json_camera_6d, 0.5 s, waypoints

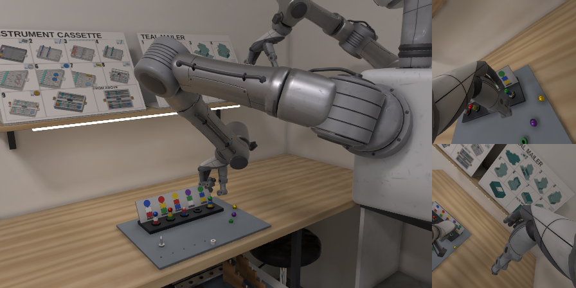R 150 -228 1162, 3 97 23, -73 -14 67, 104, tips 9 -10 133, 25 112 135, 7 113 135, -11 113 131. L -4 160 1155, 2 97 24, 71 15 -68, 12, tips 16 -31 122, 18 -71 123, 7 -47 80, -11 -43 71. Base. Camera 497, -2 -97 -23
{"right": {"position": [0.150, -0.228, 1.162], "rotation": [-0.686, 0.183, -0.705, -0.727, -0.136, 0.673], "gripper": 0.104, "thumb": [0.009, -0.010, 0.133], "index": [0.025, 0.112, 0.135], "middle": [0.007, 0.113, 0.135], "ring": [-0.011, 0.113, 0.131]}, "left": {"position": [-0.004, 0.160, 1.155], "rotation": [0.700, -0.190, 0.689, 0.714, 0.153, -0.683], "gripper": 0.012, "thumb": [0.016, -0.031, 0.122], "index": [0.018, -0.071, 0.123], "middle": [0.007, -0.047, 0.080], "ring": [-0.011, -0.043, 0.071]}, "base": [0.000, 0.000, 0.000]}

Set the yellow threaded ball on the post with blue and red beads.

{"right": {"position": [0.153, -0.229, 1.163], "rotation": [-0.686, 0.180, -0.705, -0.727, -0.137, 0.672], "gripper": 0.104, "thumb": [0.009, -0.010, 0.133], "index": [0.025, 0.112, 0.135], "middle": [0.007, 0.113, 0.135], "ring": [-0.011, 0.113, 0.131]}, "left": {"position": [0.063, 0.180, 1.189], "rotation": [0.234, -0.231, 0.944, 0.972, 0.047, -0.230], "gripper": 0.012, "thumb": [0.017, -0.030, 0.122], "index": [0.018, -0.070, 0.123], "middle": [0.007, -0.047, 0.079], "ring": [-0.011, -0.043, 0.071]}, "base": [0.000, 0.000, 0.000]}
